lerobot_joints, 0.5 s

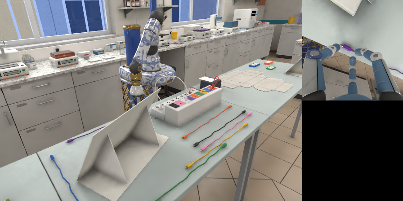R joints 27 45 -32 110 40 35 6, 324 -350 40, 0 -2 -100, -1 -100 2, 33, tips 0 -43 147, 13 7 146, -13 8 147. Torso joints 582. Base. Camera 1217 -991 593, -69 58 -42, 66 75 -4
{"j1.pos": 27.2, "j2.pos": 45.3, "j3.pos": -32.1, "j4.pos": 110.4, "j5.pos": 39.7, "j6.pos": 34.9, "j7.pos": 5.5, "grip.pos": 23, "thumb_x.pos": 0.0, "thumb_y.pos": -43.4, "thumb_z.pos": 146.7, "index_x.pos": 13.3, "index_y.pos": 7.4, "index_z.pos": 146.3, "middle_x.pos": -12.8, "middle_y.pos": 7.7, "middle_z.pos": 146.8, "t1.pos": 582.1, "forward.pos": 0.0, "left.pos": 0.0, "turn_left.pos": 0.0}

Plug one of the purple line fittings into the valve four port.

{"j1.pos": 29.5, "j2.pos": 47.9, "j3.pos": -30.1, "j4.pos": 109.2, "j5.pos": 41.2, "j6.pos": 33.2, "j7.pos": 3.8, "grip.pos": 23, "thumb_x.pos": 0.0, "thumb_y.pos": -43.5, "thumb_z.pos": 146.7, "index_x.pos": 12.6, "index_y.pos": 7.3, "index_z.pos": 146.4, "middle_x.pos": -12.9, "middle_y.pos": 7.8, "middle_z.pos": 146.7, "t1.pos": 582.1, "forward.pos": 0.0, "left.pos": 0.1, "turn_left.pos": 0.0}
